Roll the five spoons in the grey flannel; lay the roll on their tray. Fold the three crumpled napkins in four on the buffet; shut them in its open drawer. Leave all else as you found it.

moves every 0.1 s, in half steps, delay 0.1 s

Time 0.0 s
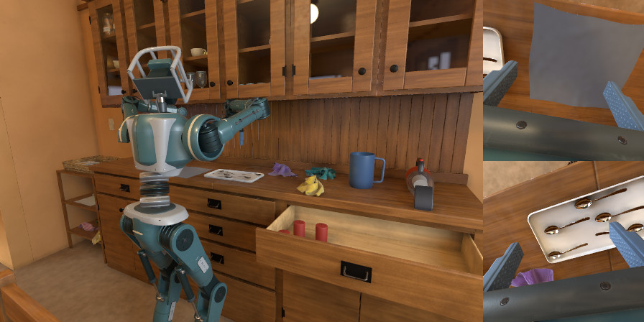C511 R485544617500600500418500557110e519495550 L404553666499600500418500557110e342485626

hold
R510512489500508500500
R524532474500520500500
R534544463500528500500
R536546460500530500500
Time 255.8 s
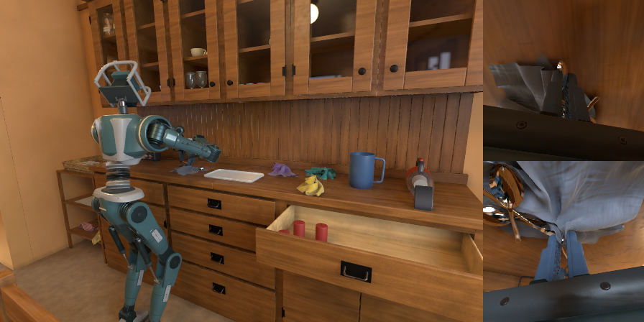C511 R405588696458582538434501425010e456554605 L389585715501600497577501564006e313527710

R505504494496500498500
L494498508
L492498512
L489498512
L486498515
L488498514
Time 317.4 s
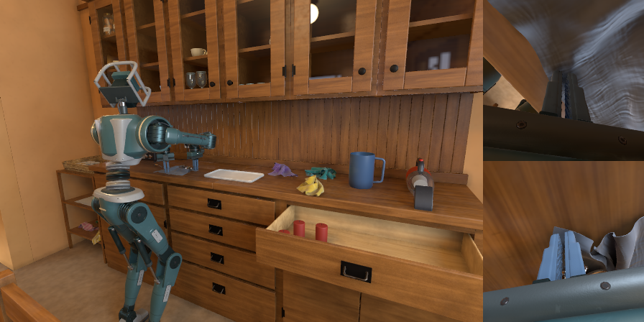C511 R417597689500600500446500416006e450538621 L370597679500600500596500527006e305522711

R500506500
R500504500 L500504500
R502504501
L499504502
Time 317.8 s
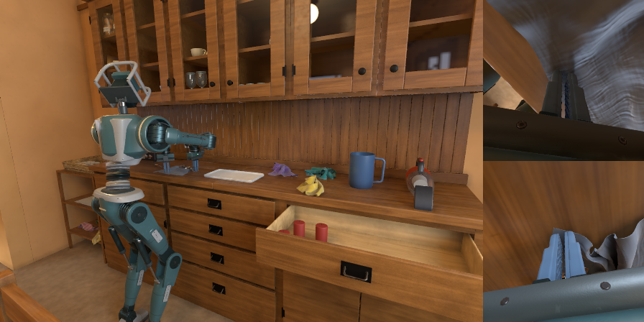C511 R417597689500600500446500416006e450539621 L370597679500600500596500527006e305522711

R503506504
R506506505
R510506507
R512506511
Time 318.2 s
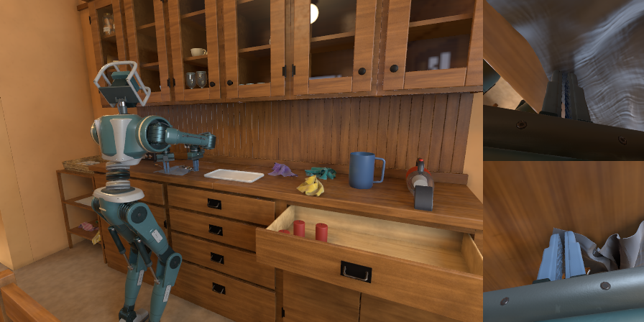C511 R418597690500600500446500416006e450539622 L370597679500600500596500527006e305522711

R514504512500500500500
R516504513 L500502500
R517504515
R519504516
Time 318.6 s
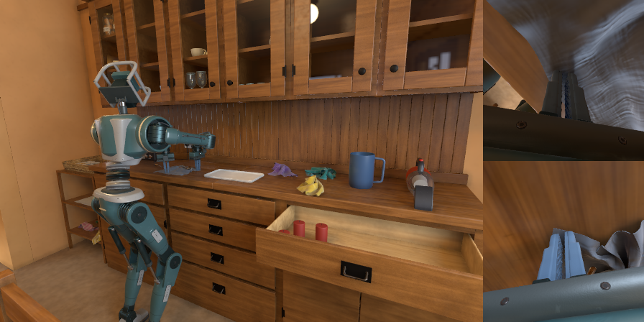C511 R421597692499600500446500416005e449538622 L370597679500600500596500527006e305522711

R521504517
R521504517
R520504519
R520504519 L499504502
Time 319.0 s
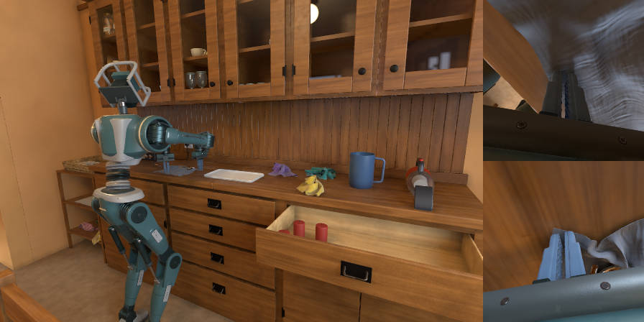C511 R425597696499600500446500416005e448538624 L370597679500600500596500527006e305522711

R521504517
R521504517
R521504517
R519506516
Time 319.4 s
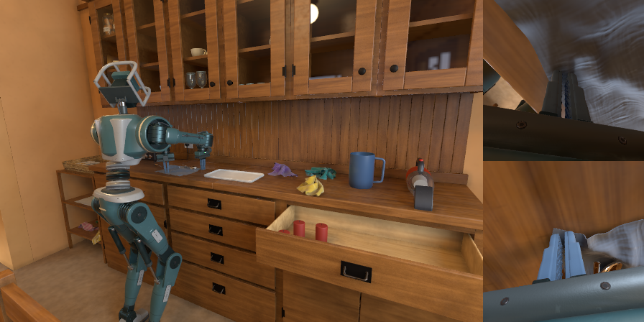C511 R429597699500600500446500416005e445537626 L370597679500600500596500527006e305522711

R515504514 L500502500
R513504513
R514504512
R512504508 L500504500
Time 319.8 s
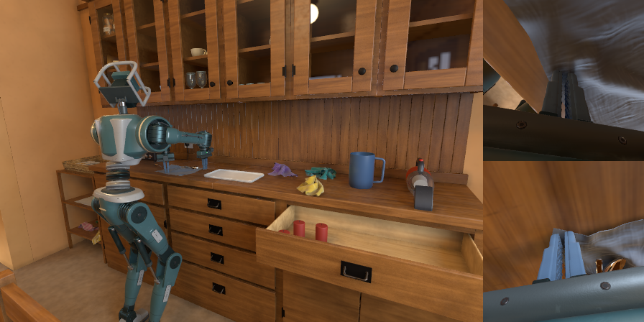C511 R432597702500600500446500416005e443536628 L370597679500600500596500527006e305522711

R508504506
R506504505
hold
hold
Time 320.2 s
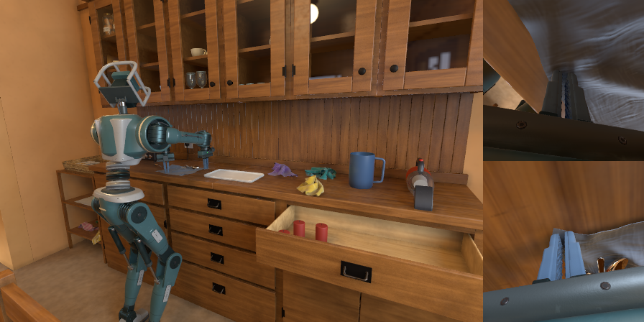C511 R433597703500600500446500416005e442536629 L370597679500600500596500527006e305522711

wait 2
R503500499 L500498500
R503492499 L500490500
R502478501 L501476503
R500468500 L499468502500498500500
R496468498 L498470504500496500500
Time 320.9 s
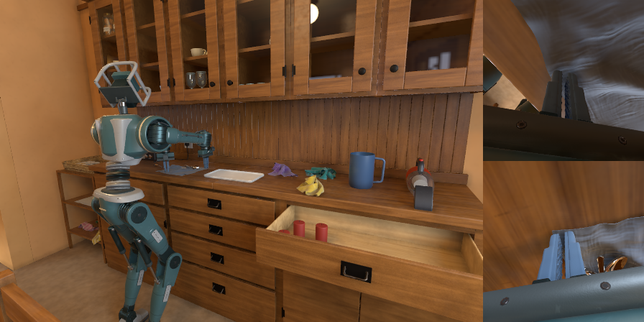C511 R434595703500600500446500416006e442535629 L370595679500600500596500527006e304521711

R495474497 L497474510500492500500
R488480496 L491476522500484500500
R481482493 L485478535500476500500
R476480490 L482476545500470500500
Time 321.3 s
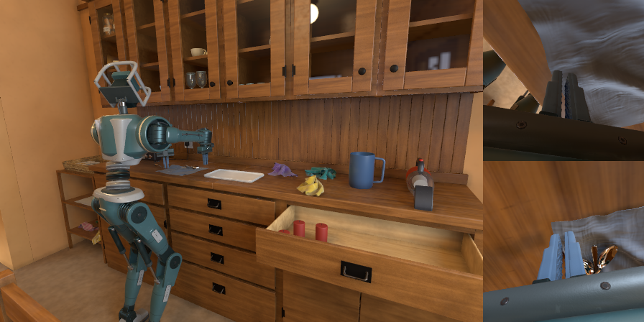C511 R432590703500600500446500416006e443532629 L369589682500600500594500533006e301518711

R474478489 L480472553500466500500
R474478489 L480470553499464502500
R474478489500500500540 L480472553499466502540
R476482490500500500540 L489478553500470500540e478484495
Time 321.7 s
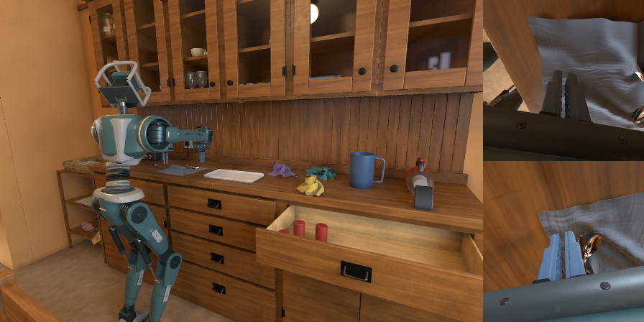C511 R427585701500600500446500416006e445531628 L365583692499600500583500555006e293516710

R480484490500500500540 L498486553500476500540
R483484489500500500540 L506488559500478500540
R482482487500500500540 L511488566500478500540
R482482487500498500536 L513490567500480500535
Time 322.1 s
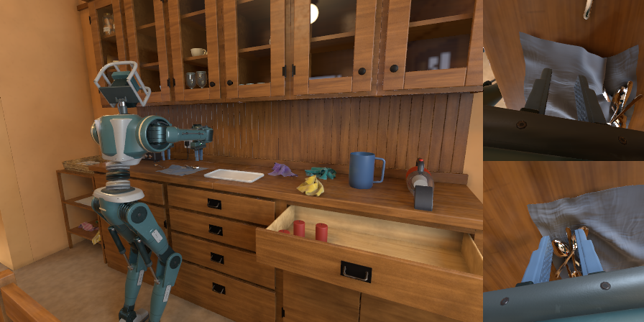C511 R422581699500600500446500416034e446529627 L364579704500600500571501571035e290514709

R486484488 L511492562500482500500
R488488489 L510492552501484498500
R489490490 L506494541503488499500
R492492494 L504496529502492501500
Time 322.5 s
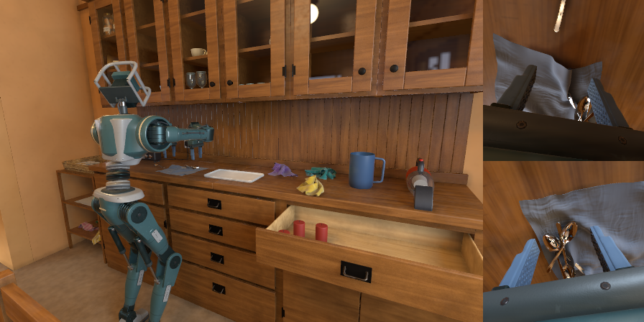C511 R419578696500600501447501415070e447528626 L367577717500600499560501580070e292514710

R495496497 L503498517500494500500
L503498508
hold
hold
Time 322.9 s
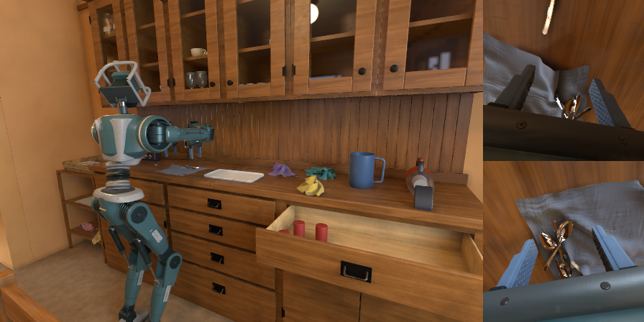C511 R418576695500600501447500415070e447528626 L367576722500600499556500583070e293514710

hold
R502500496500500500460 L503500499500496500460
R505500494500500500460 L506502501500488500460
R509500491500500500460 L511502501500480500460
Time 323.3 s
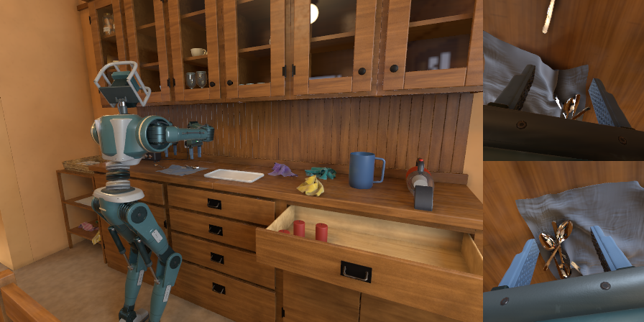C511 R418576695500600501447500415062e447528626 L368576722500600500554500584070e294514710

R511498488500500500460 L513500500500474500500e515494501
R512498486 L514500498500468500500e513492500
R513498484 L516500499500464500500e520494501
R513498484 L518502500500464500460
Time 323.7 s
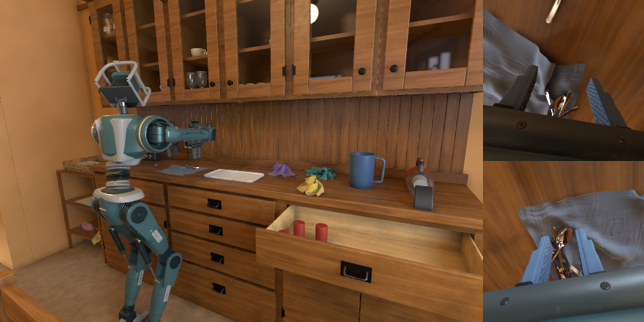C511 R420576692500600501447501415026e450528624 L370576722500600500535500594059e296513710

R513498484 L518502500500466500460
R513500484 L516502499500466500500
R515498483 L516500499500464500500
R513498482 L518500500500464500500
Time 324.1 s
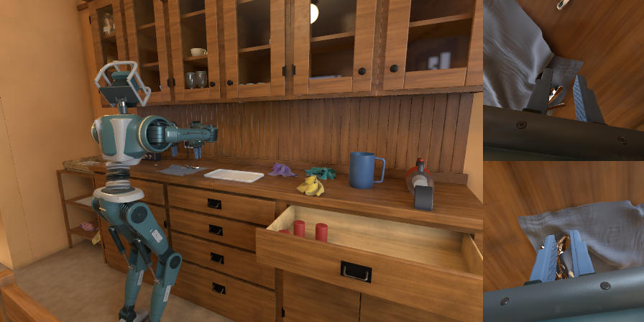C511 R423576688500600501447501415018e453528620 L374577722500600500509500600023e300513710

R513498484 L518500500500466500500
R513498484 L519500498500466500500
R514498485497502501500 L516500499500464500500
R513498484 L516502499500464500500e514494498
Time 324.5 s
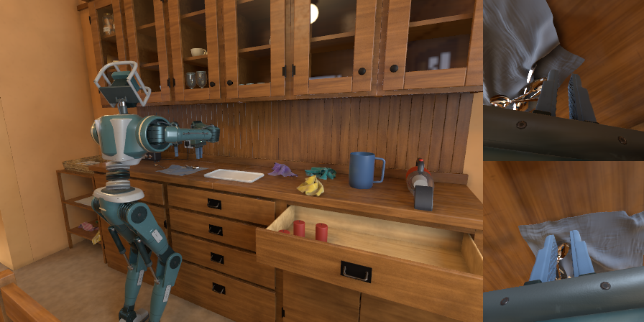C511 R426575685500600500447500415018e456528617 L378577722500600500483500598015e304513710

R513498484500500500500 L516502499500464500500
R513498484 L518500500500464500500
R514498485 L518500500500466500500
R513500484 L518502500501466498500
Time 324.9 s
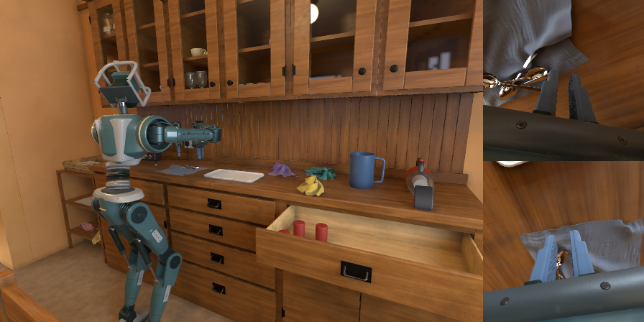C511 R429575681500600500446500416018e459528613 L382577721500600500457500590015e308513710

R513500484 L518502500501464498500
R512498486 L518502500500464500500
R510498489 L518504500500466500500
R506500492 L519508498500466500500e521500497
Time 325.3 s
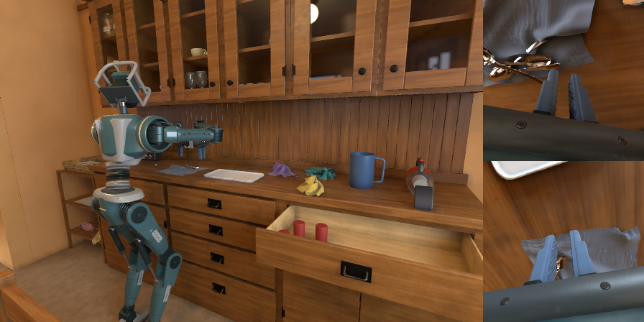C511 R431575678500600500446500416018e461528610 L386577721500600500434500575015e311513710

R504500496 L519512498500464500500e520498496
R504500497 L519512498500464500500
R504500496 L519512498500464500500
R503500495 L521512499500466500500
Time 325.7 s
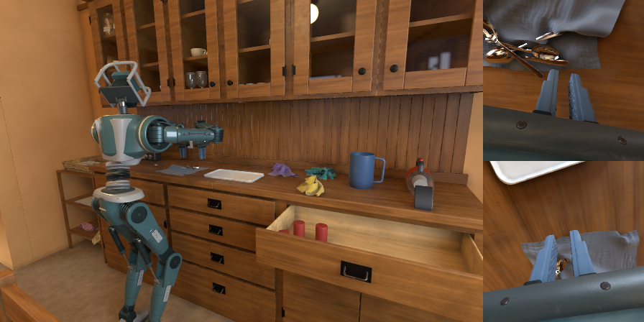C511 R432575677500600500446500416018e462528609 L390580721500600500417500555015e316513709

R503500495 L521512499500466500500
R504500497 L521510499500464500500
R504500497 L519510498501464498500
R504500497 L519512498501466498500
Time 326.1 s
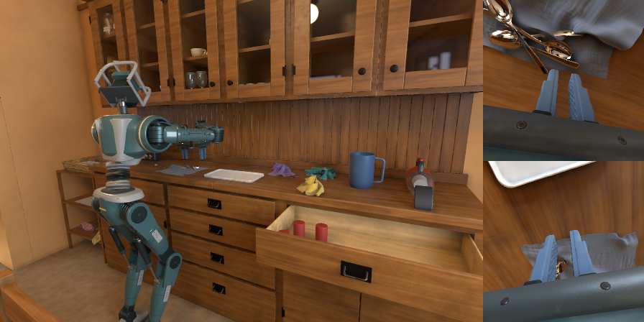C511 R433575676500600500446500416018e462528608 L394582721500600500405500531015e321515708

R504500496 L520512501500466500500e521498493
R504500496 L520512501500464500500e526498493
R503500495 L521510499500464500500
R502500496 L519512498500466500500
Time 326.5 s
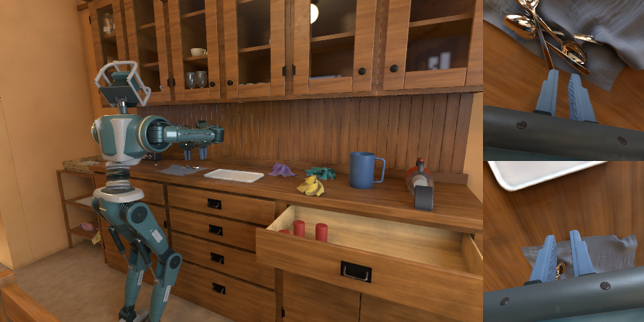C511 R434575675500600500446500416018e463528607 L398585721500600500400500504015e325515707

R504500497 L519512498500466500500
R504500496 L519512498500464500500
L519510498500466500500
R502500496 L516510499500472500500
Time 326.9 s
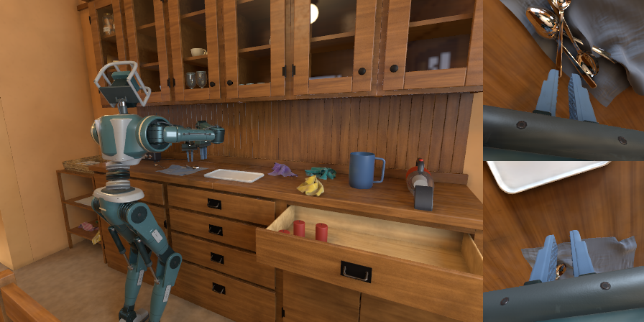C511 R434575674500600500446500416018e464528606 L402587720499600500402499478015e330517705

L512514499501480498500
R503500499 L506520501501490498500
L502522501500496500500
L500520500
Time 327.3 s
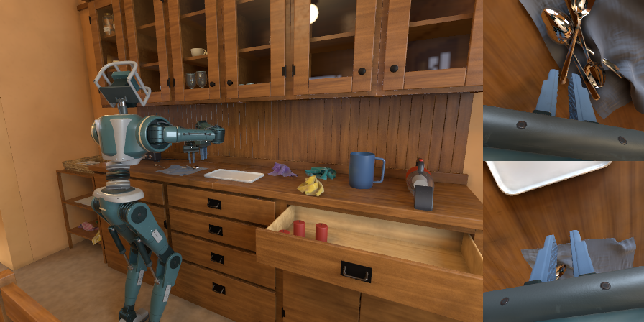C511 R435574674500600500446500416018e464528605 L405591720500600500406500466015e333519704

L500516500
hold
hold
hold
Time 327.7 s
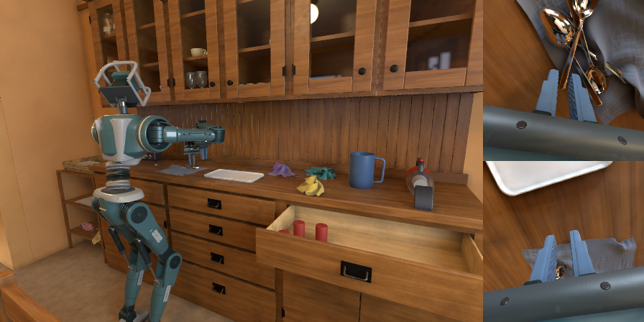C511 R435574674500600500446500416018e464528605 L405593720500600500406500466015e333521704

L500502500
L497506501
L497508501
L496510500
L497510501
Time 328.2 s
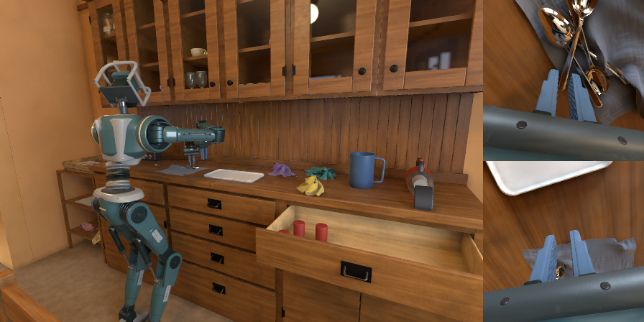C511 R435574674500600500446500416018e464528605 L404595720500600500406500466015e333522704

L497510501
L500510500
L500510500
hold
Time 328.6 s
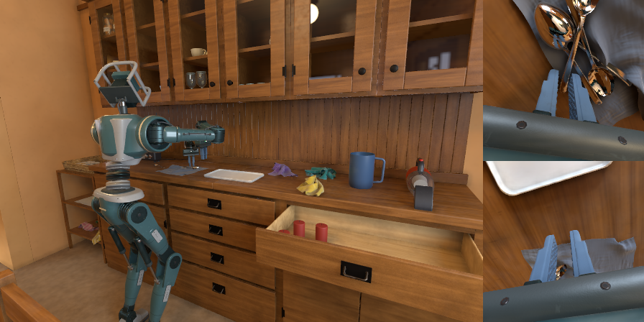C511 R435574674500600500446500416018e464528605 L404597721500600500406500466015e333523704

L500502500
hold
hold
L500500500498500499497
L500500500498500499497
